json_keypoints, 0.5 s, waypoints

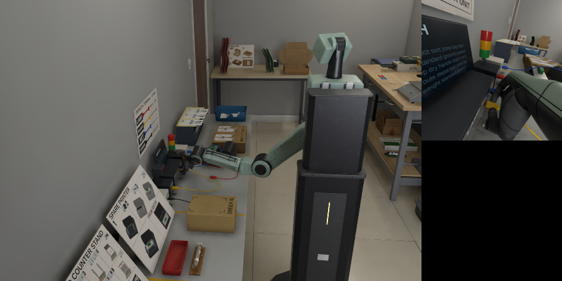R 339 735 33, 5 45 -89, 100 4 8, 4, tips 18 39 128, 25 70 131, 8 54 76, -13 51 67. Base. Camera -1513 276 1059, 90 14 -40, 14 -99 -3
{"arm": {"points": [332.5, 681.1, 139.4, 327.1, 734.8, 31.6, 350.9, 735.9, 33.5], "thumb": [18.3, 39.3, 128.3], "index": [24.8, 70.4, 131.0], "middle": [7.8, 54.1, 76.1], "ring": [-13.4, 51.2, 67.0]}, "base": [0.0, 0.0, 0.000]}

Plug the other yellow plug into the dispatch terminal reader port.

{"arm": {"points": [331.4, 693.2, 138.6, 327.3, 746.8, 30.8, 347.2, 747.8, 32.4], "thumb": [24.7, 59.8, 117.7], "index": [28.1, 50.3, 118.8], "middle": [7.8, 53.4, 76.6], "ring": [-13.4, 51.3, 66.9]}, "base": [0.0, 0.0, 0.001]}
